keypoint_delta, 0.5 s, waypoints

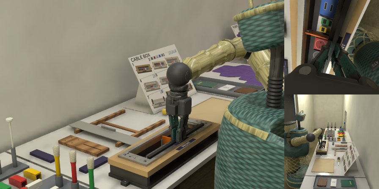R 121 601 1396, 0 100 0, 79 0 -61, 11. Base. Camera 698, -1 30 95, 100 2 0

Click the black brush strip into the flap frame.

R498520500511500493494500506 B500500500
